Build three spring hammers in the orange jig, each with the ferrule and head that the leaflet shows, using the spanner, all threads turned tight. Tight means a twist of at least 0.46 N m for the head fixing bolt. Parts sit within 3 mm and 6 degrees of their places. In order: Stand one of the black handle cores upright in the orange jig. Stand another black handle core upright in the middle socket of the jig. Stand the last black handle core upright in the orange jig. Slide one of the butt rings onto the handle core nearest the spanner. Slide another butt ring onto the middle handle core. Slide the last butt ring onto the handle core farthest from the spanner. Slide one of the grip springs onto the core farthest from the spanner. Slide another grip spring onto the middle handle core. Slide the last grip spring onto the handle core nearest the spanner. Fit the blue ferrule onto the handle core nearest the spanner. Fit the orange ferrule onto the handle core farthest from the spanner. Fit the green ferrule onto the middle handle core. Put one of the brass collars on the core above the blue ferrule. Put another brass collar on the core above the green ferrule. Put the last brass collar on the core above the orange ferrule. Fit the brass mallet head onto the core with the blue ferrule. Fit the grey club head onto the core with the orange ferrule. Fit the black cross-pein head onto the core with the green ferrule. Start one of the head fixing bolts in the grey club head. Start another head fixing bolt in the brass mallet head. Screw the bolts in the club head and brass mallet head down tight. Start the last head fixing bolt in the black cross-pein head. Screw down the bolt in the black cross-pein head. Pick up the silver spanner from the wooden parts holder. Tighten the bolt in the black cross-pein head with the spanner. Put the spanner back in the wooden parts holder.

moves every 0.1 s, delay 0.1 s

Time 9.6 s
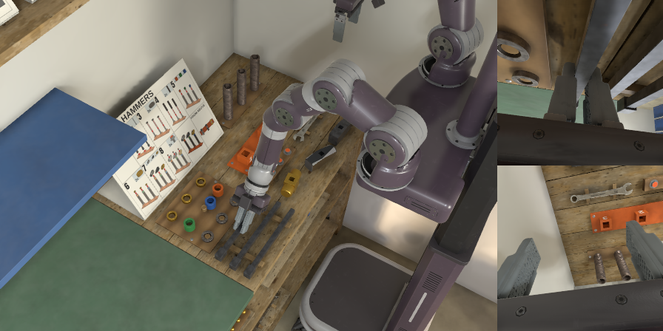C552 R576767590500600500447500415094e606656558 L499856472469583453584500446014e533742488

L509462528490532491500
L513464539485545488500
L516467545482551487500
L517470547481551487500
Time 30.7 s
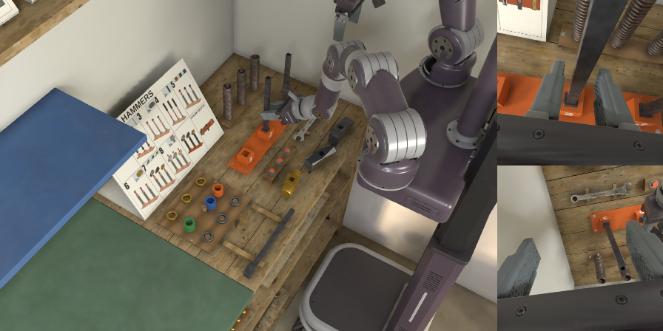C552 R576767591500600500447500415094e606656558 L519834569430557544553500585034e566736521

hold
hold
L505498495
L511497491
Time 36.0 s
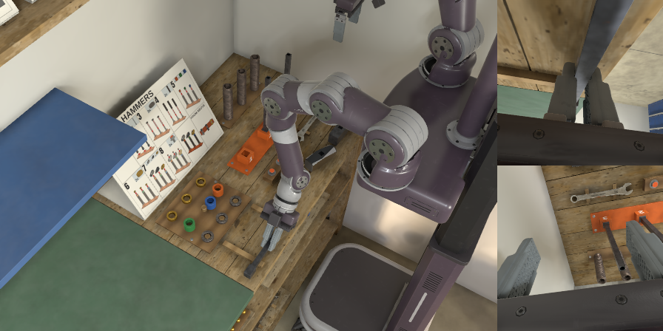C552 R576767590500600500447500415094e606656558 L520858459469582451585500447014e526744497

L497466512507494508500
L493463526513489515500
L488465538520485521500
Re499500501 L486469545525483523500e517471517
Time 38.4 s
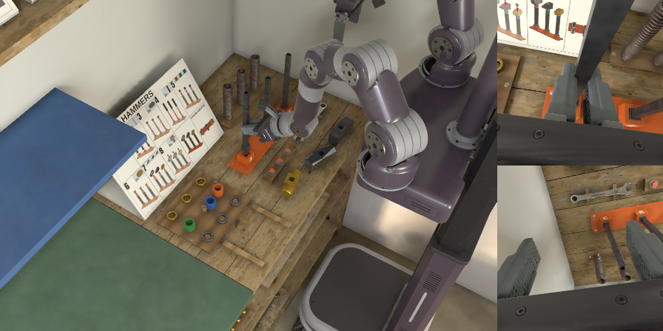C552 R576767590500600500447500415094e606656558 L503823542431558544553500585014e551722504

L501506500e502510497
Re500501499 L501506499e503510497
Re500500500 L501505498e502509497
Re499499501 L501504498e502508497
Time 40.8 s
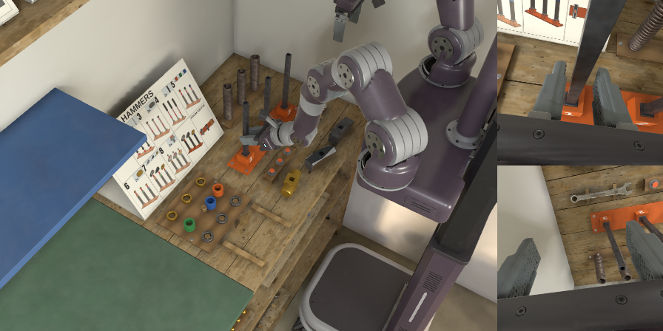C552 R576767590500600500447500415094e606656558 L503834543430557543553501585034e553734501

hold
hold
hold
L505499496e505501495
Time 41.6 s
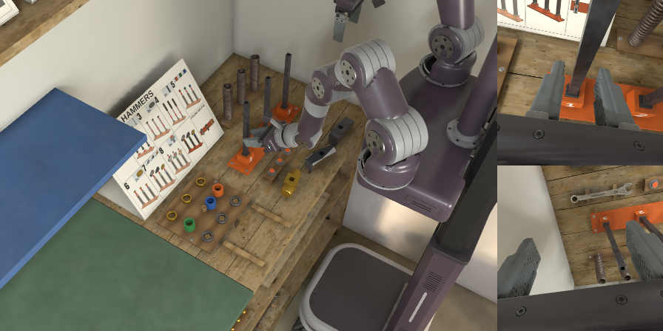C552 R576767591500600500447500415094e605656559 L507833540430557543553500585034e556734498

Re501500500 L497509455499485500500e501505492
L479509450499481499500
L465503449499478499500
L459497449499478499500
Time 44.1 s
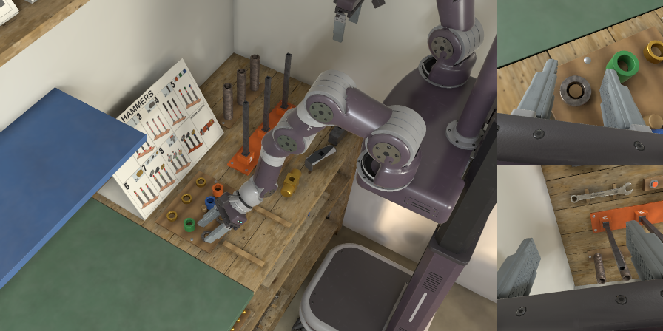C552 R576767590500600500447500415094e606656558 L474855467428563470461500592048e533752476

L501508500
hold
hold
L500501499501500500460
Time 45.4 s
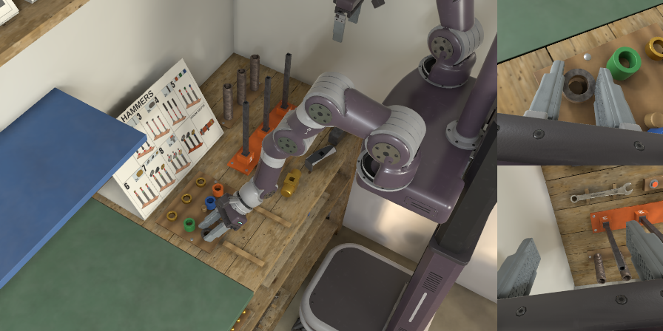C552 R576767590500600500447500415094e606656558 L474854468428563470461500592035e533753476

L519461530501506500500
L523460539501509500500
L525461543502513500500
L526463544502517499500
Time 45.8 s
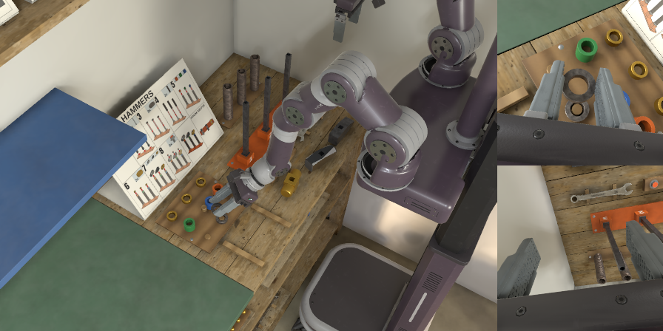C552 R576767590500600500447500415094e606656558 L483838482426563479471498596035e538737483

L526464545502519499500
Re500499500 L527464546502519500500e520463513
Re500499500 L527464546503519500500e521465511
Re499500500 L528464547502519499500e524466504
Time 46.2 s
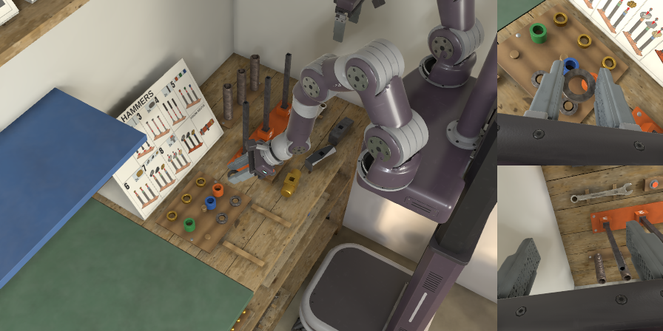C552 R576767590500600500447500415094e606656558 L494823501424564501498495600035e548720488

L528466547501520499500
L529465548501521500500
L529466548501520500500
L529467549501520500500
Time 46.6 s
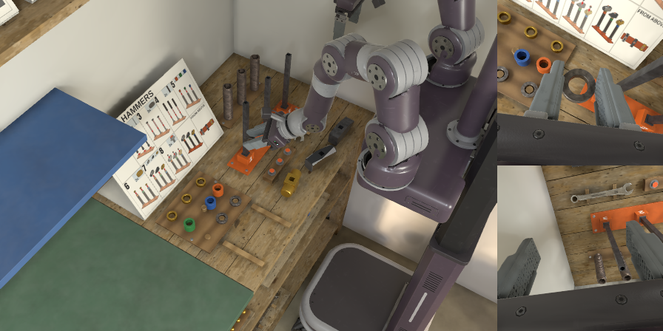C552 R576767590500600500447500415094e606656558 L506808521428565524526494596035e558706489

L528469550501520500500
L528469552501520500500
L528471553500520501500
L527474554500520501500
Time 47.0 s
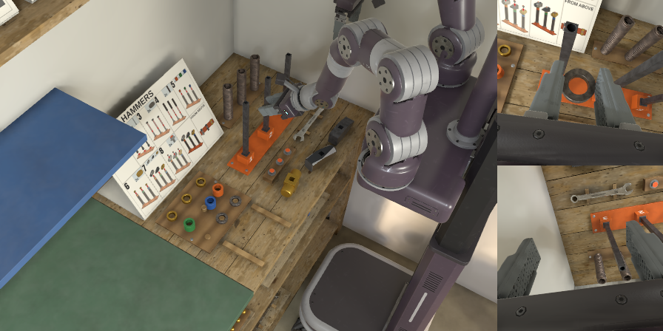C552 R576767591500600500447500415094e606656558 L518796542437564543552493585035e565696490

L526477556500521501500
L524480558500521502500
L521484559500520502500
L519489561500519502500
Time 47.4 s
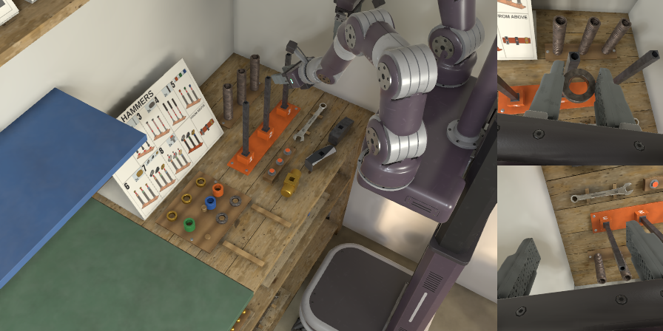C552 R576767590500600500447500415094e606656558 L529787566450564559574496567035e569693494

L516495561500519502500
L513500559500519502500
L509507546500516502500
L506511529500511502500
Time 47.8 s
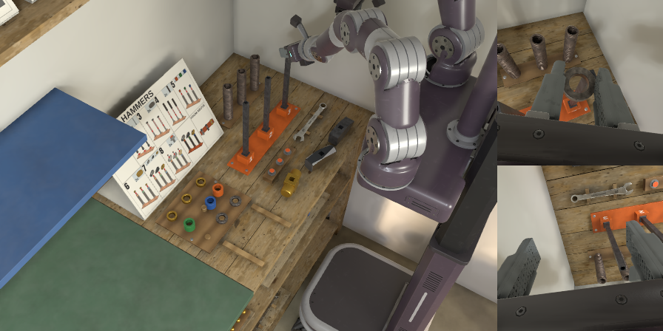C552 R576767591500600500447500415094e606656558 L535787591466563569589499545033e568699503

L504507513
L502501503
hold
hold
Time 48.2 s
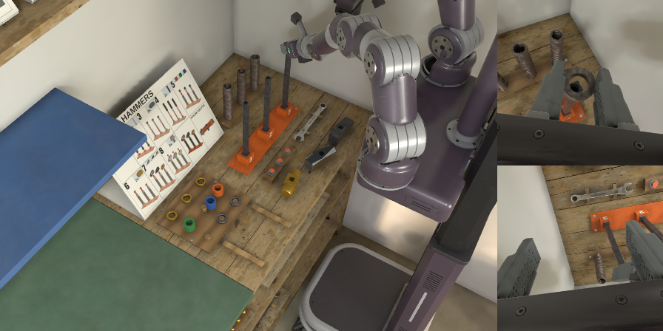C552 R576767590500600500447500415094e606656558 L536790596470563572592500539033e567705507

Re499501501 L500503499e500508498
L499508499e500512499
Re501500499 L499510498e499514499
Re500499500 L500509498e500512499
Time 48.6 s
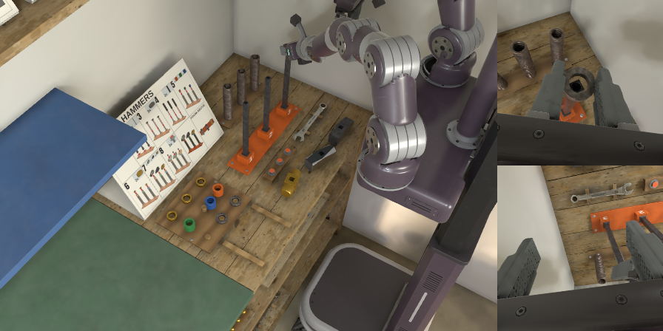C552 R576767591500600500447500415094e606656558 L536793597470563572592500539033e567708506

hold
L501501499
hold
hold
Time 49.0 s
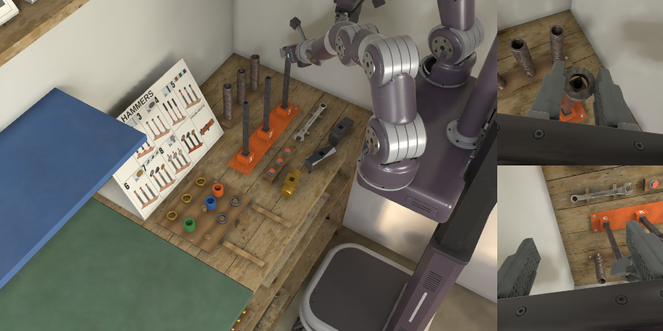C552 R576767591500600500447500415094e606656558 L536795597470563572592500539033e567711506

L500510498
Re500499501 L500522498e500526498
Re499500502 L500533499e501539496
L501539499
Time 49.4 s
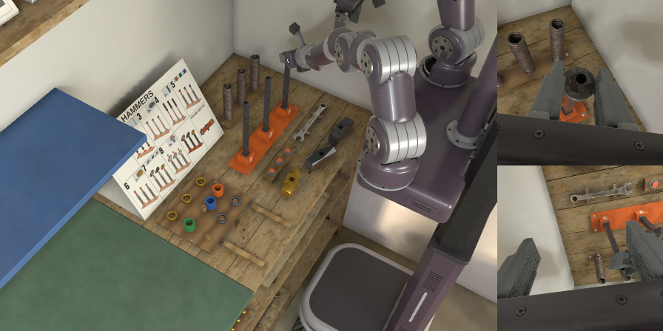C552 R576767591500600500447500415094e606656558 L536801597470563571592500539033e567716506

L501544498
L501544498
Re499500500 L501544498e498539506
Re499500501 L501544498e497536509
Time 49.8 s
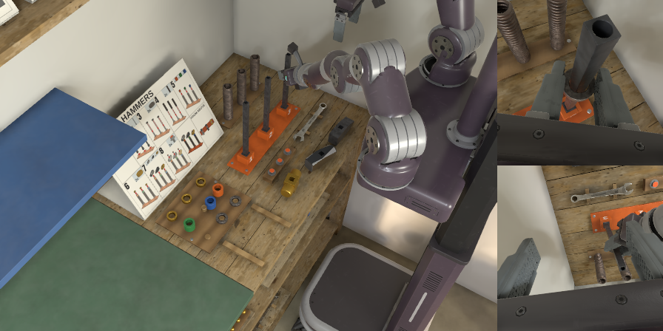C552 R576767591500600500447500415094e606656558 L536820597469563571592500539033e567734506

Re499500501 L501544498e497537508
Re499500501 L501544498e497538507
Re499500501 L500542498e498539504
L501536498
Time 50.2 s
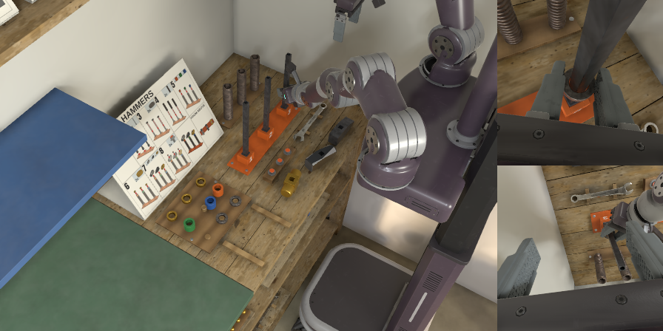C552 R576767591500600500447500415094e605655558 L536839597470563571592500539033e566749510

L501527498
Re500500501 L501519498500501500513e499519501
L500509499
hold
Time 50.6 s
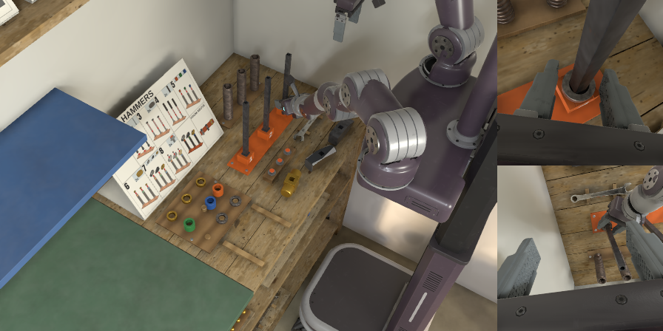C552 R576767591500600500447500415094e605655558 L536850597470563572592500539046e566762510

hold
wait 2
L503496493
L506493486501499500503
L508489475501496500500
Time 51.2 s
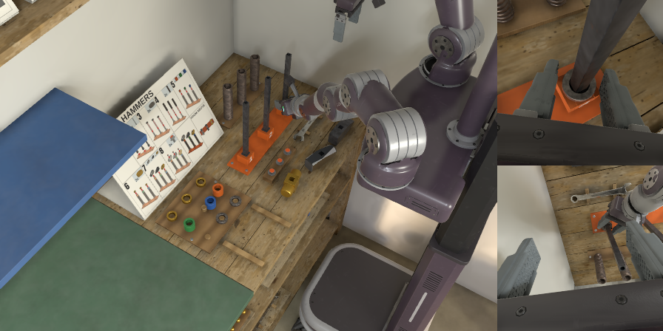C552 R576767591500600500447500415094e605655559 L536850596470563572592500539046e566761510

L508489463501493499500
L504490449501486498500
L499493440502480497500
L491494436502476497500
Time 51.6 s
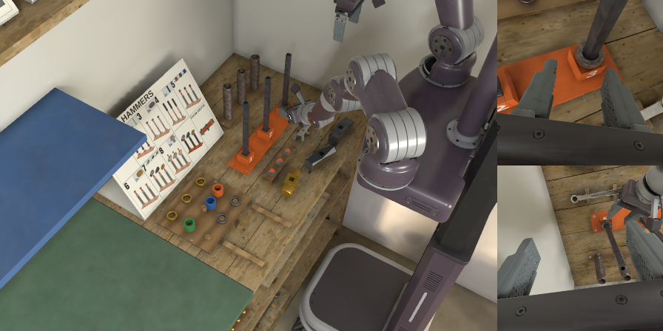C552 R576767591500600500447500415094e605655559 L538846581463563569587498548049e568750508

L484495435502475498500
L477495435501474499500
L473495437501474499500
L468495439500474499500
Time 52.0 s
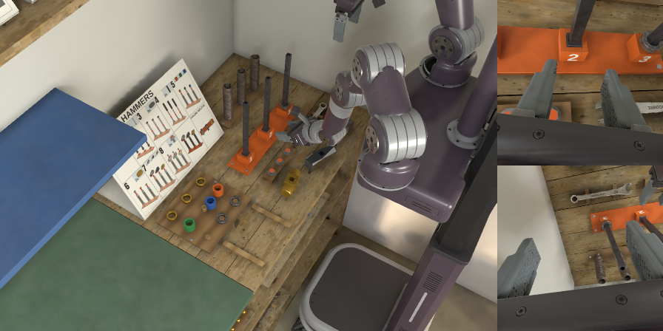C552 R576767591500600500447500415094e605655559 L532844555444563554566493575049e570742503

L465495439500474500500
L463495440499473500500
L463496441498473500500
L462496441498473501500
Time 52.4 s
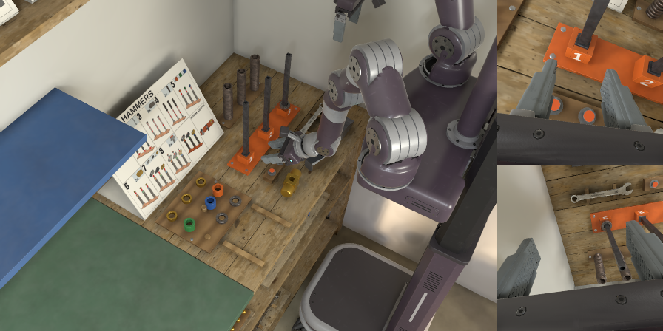C552 R576767591500600500447500415094e605655559 L518842530429564531534492594049e564737499

L461496442498472501500
L461498442497472501500
L462499442496474501500
L463502442496477501500
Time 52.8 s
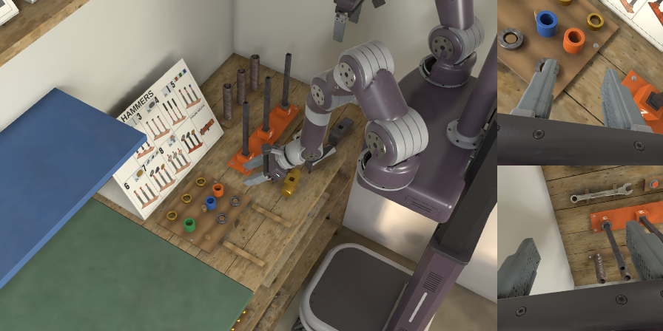C552 R576767590500600500447500415094e605655559 L501841507423564500496495600049e554736496

L465506446497482500500
L473511458498489500500
L482514472499494500500
L492509486499498501500
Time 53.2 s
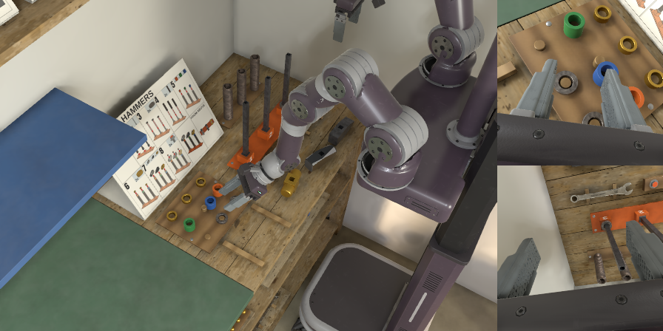C552 R576767590500600500447500415094e605655559 L487844486426563478471499596049e541740488

hold
hold
hold
L499510500500503500500
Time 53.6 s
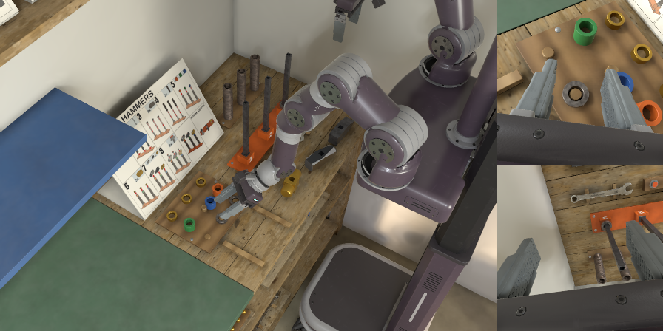C552 R576767590500600500447500415094e605655559 L485846483426563477470500595049e540743487

L498520501500506500500
L499522501500506500500
L499520501500504500500
L500517500
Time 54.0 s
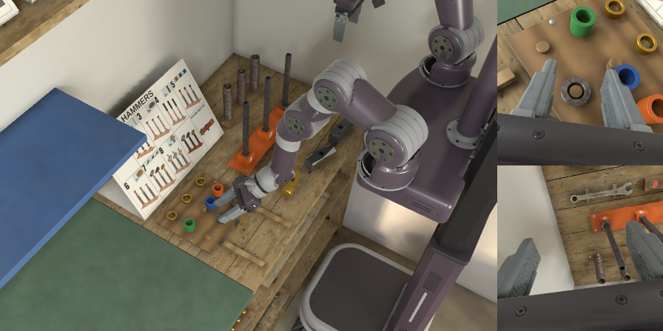C552 R576767590500600500447500415094e605655559 L484853483424563481475500597049e540749485

L501514499501501500500
L501507500
hold
hold
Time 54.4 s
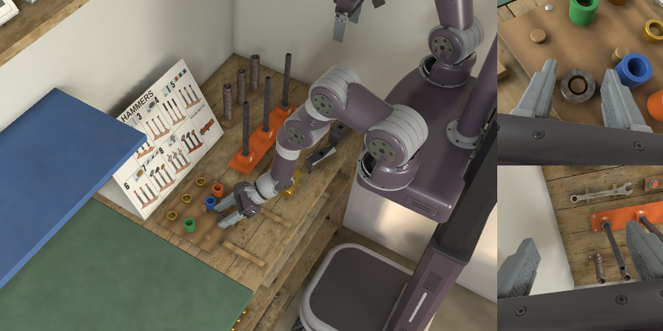C552 R576767590500600500447500415094e605655559 L484859484424563482477500597049e540755484

L501501499500501499460
L501501499500500499460
L500501500501500500460
L500501500501500500490
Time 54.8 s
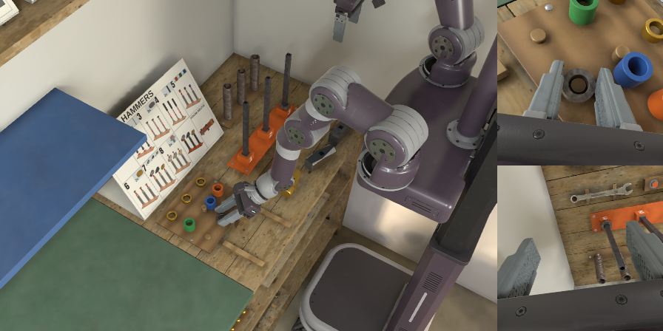C552 R576767590500600500447500415094e605655559 L484859483424563482477500597036e540755484

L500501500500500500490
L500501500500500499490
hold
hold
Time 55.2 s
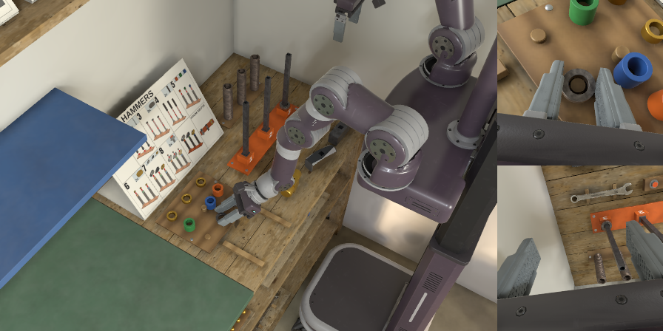C552 R576767590500600500447500415094e605656559 L484859484424563482477500597036e540755484

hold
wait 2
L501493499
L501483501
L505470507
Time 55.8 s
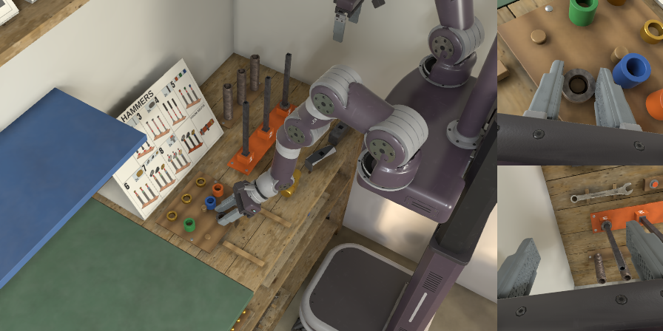C552 R576767590500600500447500415094e605656559 L484857484425563482477500597036e540754484

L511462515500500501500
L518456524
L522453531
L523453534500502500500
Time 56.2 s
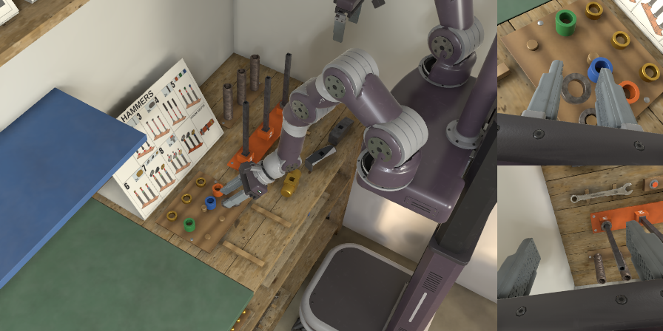C552 R576767590500600500447500415094e605655559 L489840491424563483478500598029e543739489

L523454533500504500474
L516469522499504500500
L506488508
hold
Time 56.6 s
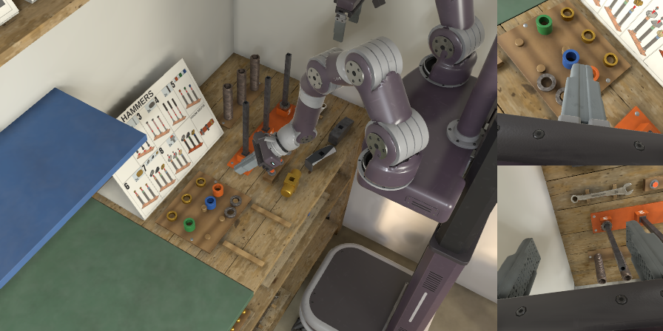C552 R576767591500600500447500415094e605655559 L497825503423563487483500599000e551722496

L500500499500500500540
L498506493500496500540
L493516484500489500540
L489526474501482500511
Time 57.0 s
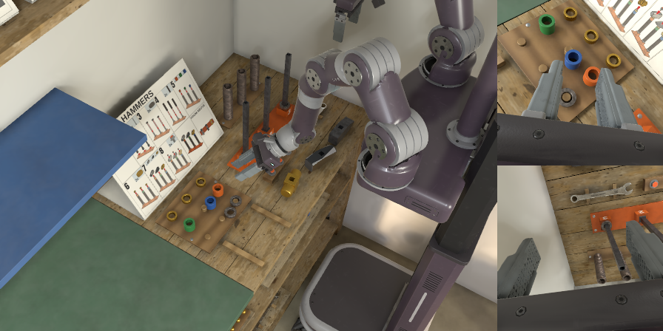C552 R576767590500600500447500415094e605655559 L496828501424563483478501598047e551723497

L487534467501476500500
L490537469500478500500
L495534478500484500500
L499523488501491500500
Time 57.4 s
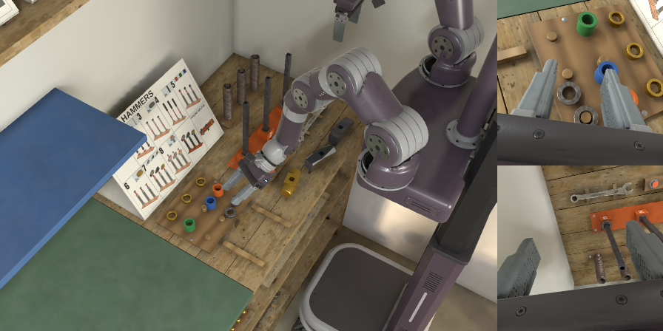C552 R576767591500600500447500415094e605655559 L491842489433563461450500587048e544738497

L501509495
hold
hold
hold
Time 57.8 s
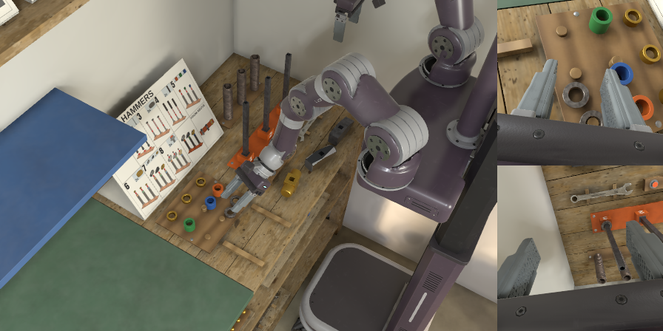C552 R576767590500600500447500415094e605655559 L491846487435563458446500584048e543744496

hold
hold
L499499500
hold
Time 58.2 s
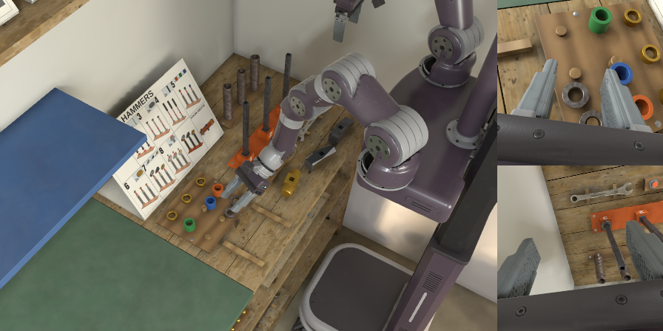C552 R576767590500600500447500415094e605655559 L491846487435563458446500584048e543744496

hold
L500501499
L500510499
L500519500499500500500
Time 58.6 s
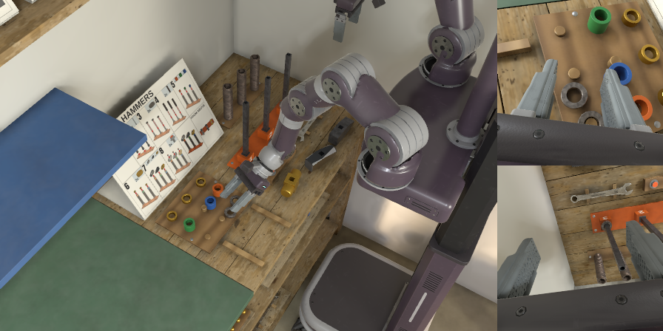C552 R576767590500600500447500415094e605655559 L490847488435563458446500584048e543744496

L501522500
L501519500
L500517500
L500514499
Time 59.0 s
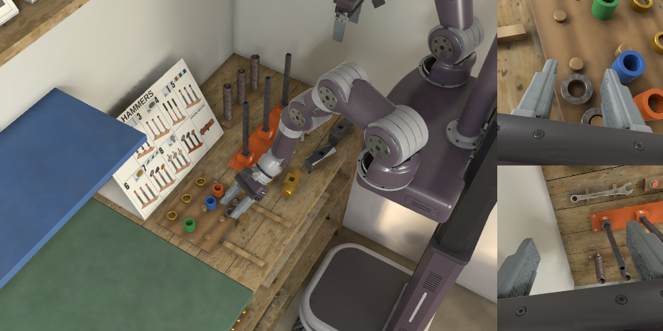C552 R576767590500600500447500415094e605655559 L490856488435562457446501584048e543753496

L501508499
hold
hold
L501501499501501499460
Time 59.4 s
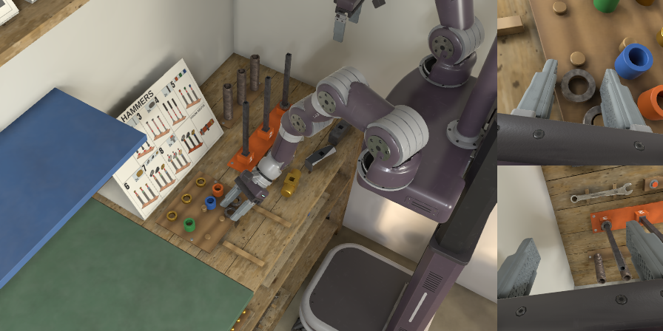C552 R576767590500600500447500415094e605655559 L490858488434562457446500584048e544758495

L501501499501501499460
L500501499500500500465
hold
hold
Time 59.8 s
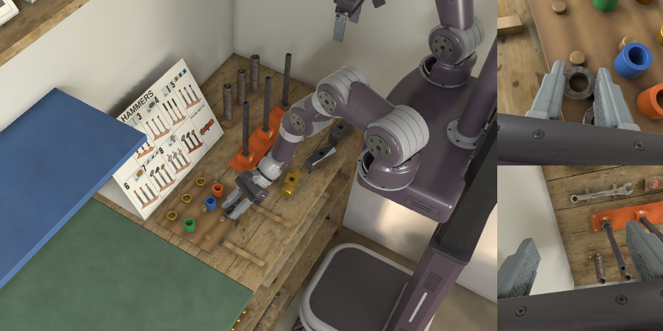C552 R576767590500600500447500415094e605655559 L490858488434562457446501584033e544758495

hold
L500492499
L501482500
L506468508
L512458516500500500500
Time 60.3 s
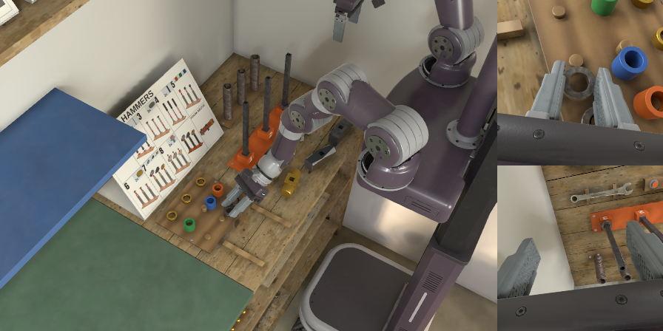C552 R576767591500600500447500415094e605656559 L490855488435563458446500584033e543754496

L518453526
L522451532500501500500
L523450536500507499500
L523450538500513499500
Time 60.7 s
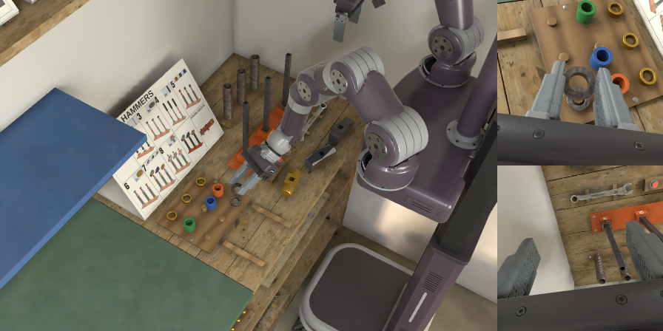C552 R576767590500600500447500415094e605655559 L497837498434563460448500585033e549735503

L523451539500518499500
L522451540501521500500
L521452541501522500500
L520452544500522500500
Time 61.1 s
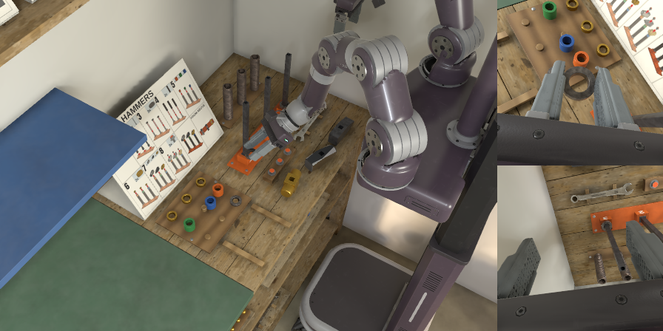C552 R576767591500600500447500415094e605655559 L507816515427564478470499595033e559714505

L519455547500522500500
L518456550500523500500
L514460553500523500500
L511465557500524501500
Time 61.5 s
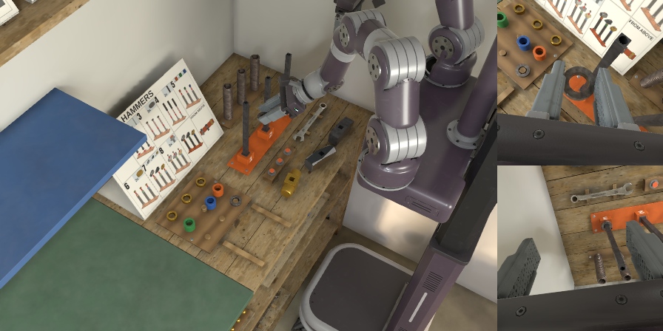C552 R576767591500600500447500415094e605656559 L515797535424565502502499600033e568698503

L506476561500524501500
L501487561500523502500
L497500549501518502500
L497509532501512501500
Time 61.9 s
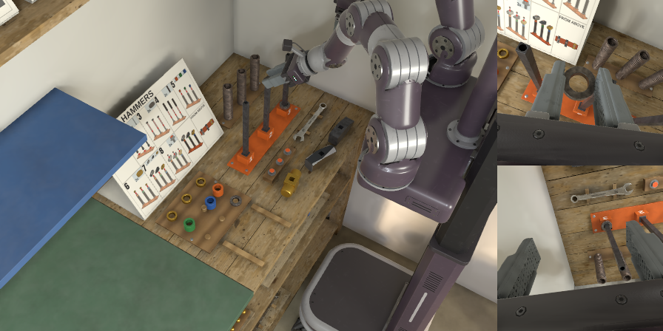C552 R576767590500600500447500415094e605656559 L518787560428564527535500594033e570694505

L498508515501506500500
L500502504
hold
hold
